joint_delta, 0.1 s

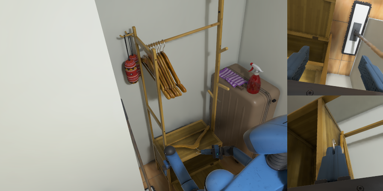R joints 7 20 44 94 -63 -12, 624 -83 467, 54 83 -14, 26 -1 96, 3. L joints 0 23 86 0 -109 0, 568 215 523, 0 0 -100, 0 100 0, 94. Torso joints 335. Camera -300 597 2052, 73 -23 -65, -40 -91 -13

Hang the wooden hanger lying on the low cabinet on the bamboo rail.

R474465603470522584497
